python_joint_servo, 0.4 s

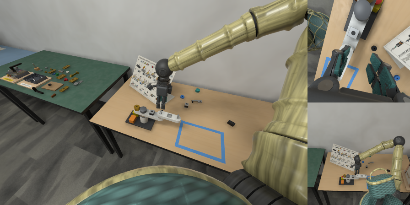R joints 140 40 33 126 -68 -55 0, 592 -206 196, 1 1 -100, 87 -50 0, 53. Torso joints 645. Base. Head -16 45. Camera 127 -23 696, 68 -19 -71, -27 -96 0
arm.servo_j([2.438, 0.697, 0.578, 2.195, -1.185, -0.964, -0.003])
arm.gripper.move(0.053)
torso.move(0.645)
base.move(0.000, 0.000, 0.000)
head.move(-0.278, 0.786)

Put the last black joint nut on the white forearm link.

arm.servo_j([2.286, 0.697, 0.570, 2.062, -1.258, -0.921, -0.237])
torso.move(0.647)
head.move(-0.276, 0.786)
